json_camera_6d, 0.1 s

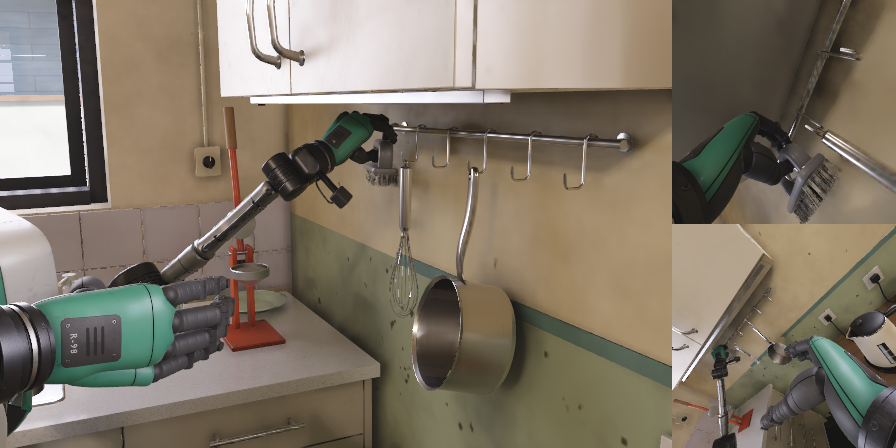R -160 57 578, -4 -10 99, 100 3 4, 96, tips 15 -12 123, 21 106 124, 4 106 125, -13 107 122, -28 104 102. L 87 -143 1207, 59 9 81, -44 87 23, 13, tips 15 -33 124, 24 -62 125, 6 -60 126, -10 -43 56, -22 -42 51. Camera 1473, -1 -98 -18
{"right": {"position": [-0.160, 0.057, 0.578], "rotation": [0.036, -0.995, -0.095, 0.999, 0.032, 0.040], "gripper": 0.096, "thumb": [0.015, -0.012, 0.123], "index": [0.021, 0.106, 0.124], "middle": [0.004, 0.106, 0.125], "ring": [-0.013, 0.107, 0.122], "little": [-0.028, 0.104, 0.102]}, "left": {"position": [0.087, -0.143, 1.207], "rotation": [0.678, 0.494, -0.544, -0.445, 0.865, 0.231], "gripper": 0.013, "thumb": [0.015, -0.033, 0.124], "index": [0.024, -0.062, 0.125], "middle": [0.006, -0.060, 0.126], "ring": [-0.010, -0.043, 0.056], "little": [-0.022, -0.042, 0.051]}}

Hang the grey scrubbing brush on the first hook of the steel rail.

{"right": {"position": [-0.160, 0.057, 0.578], "rotation": [0.035, -0.995, -0.095, 0.999, 0.032, 0.040], "gripper": 0.096, "thumb": [0.015, -0.012, 0.123], "index": [0.021, 0.106, 0.124], "middle": [0.004, 0.106, 0.125], "ring": [-0.013, 0.107, 0.122], "little": [-0.028, 0.104, 0.102]}, "left": {"position": [0.088, -0.144, 1.207], "rotation": [0.677, 0.495, -0.545, -0.445, 0.865, 0.233], "gripper": 0.000, "thumb": [0.015, -0.040, 0.122], "index": [0.023, -0.059, 0.124], "middle": [0.006, -0.056, 0.124], "ring": [-0.010, -0.043, 0.056], "little": [-0.021, -0.041, 0.051]}}
